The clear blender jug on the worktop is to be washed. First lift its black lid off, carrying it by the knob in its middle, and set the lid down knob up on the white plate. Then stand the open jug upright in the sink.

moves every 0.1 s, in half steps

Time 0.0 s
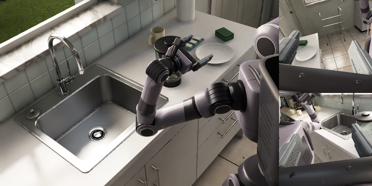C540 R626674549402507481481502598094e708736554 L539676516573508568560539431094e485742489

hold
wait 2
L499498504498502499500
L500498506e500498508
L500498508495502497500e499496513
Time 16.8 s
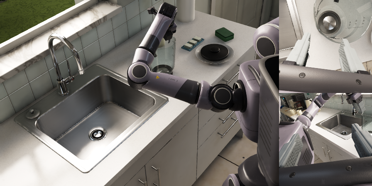C540 R626674549402507481481502598094e709736554 L503711581486590540589494546056e482693500

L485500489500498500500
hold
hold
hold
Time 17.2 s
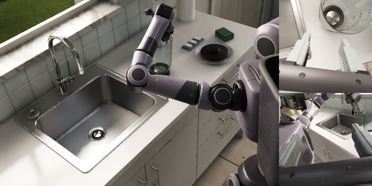C540 R626674549402507481481502598094e709736554 L501711579485590540588494546056e481693499

L486506520500498500497e503490505
L471510540500498500493
L459514558500498500500
L453516566500498500495
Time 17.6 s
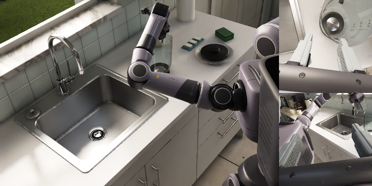C540 R626674549402507481481502598094e709736554 L496713587485591540588494548049e482692502

L451518568
L454520563500498502500
L467532548
L481546530502498501495
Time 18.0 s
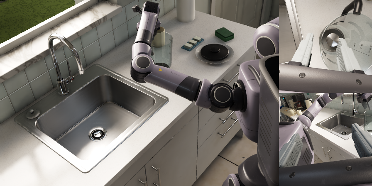C540 R626674549402507481481502598094e709736554 L487718599484591539587494549046e485691510

L491554515502500500500
L495556505
L499548502
L498538500
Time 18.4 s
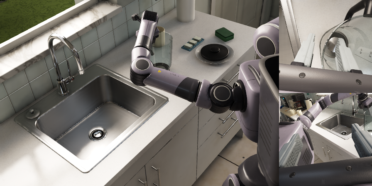C540 R626674549402507481481502598094e709736554 L486729601485591540587494549041e484695510

L500520500
hold
hold
hold
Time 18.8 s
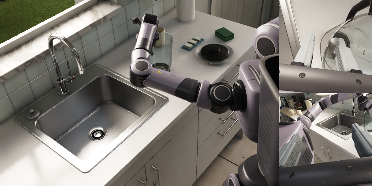C540 R626674549402507481481502598094e709736554 L486732601484590540587494549041e484696509

L500500500500500500460
hold
hold
hold
